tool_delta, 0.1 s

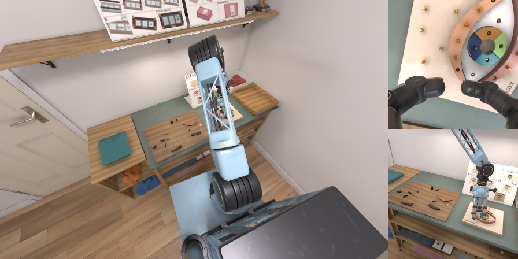R 224 839 823, 5 100 2, 69 -2 -73, 20, tips 0 -23 158, 30 120 161, 0 20 160, -30 124 157. Camera 904, 0 81 59, 100 0 0

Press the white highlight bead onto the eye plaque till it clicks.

R440492496503498456499t500500500i500504496m500500500r500500499
